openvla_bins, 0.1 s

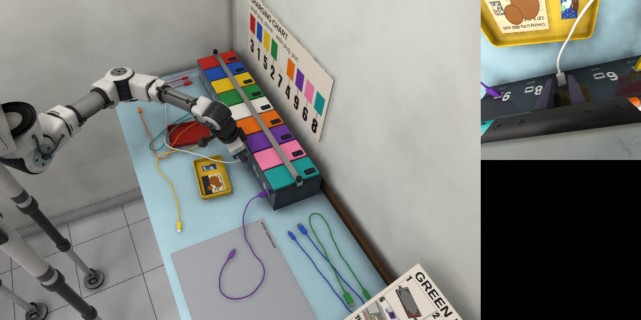R 3 -15 1219, 30 50 81, -40 -71 58, 27. Base. Camera 1799, -1 -63 -78

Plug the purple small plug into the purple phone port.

126 140 118 128 122 122 53 128 128 128
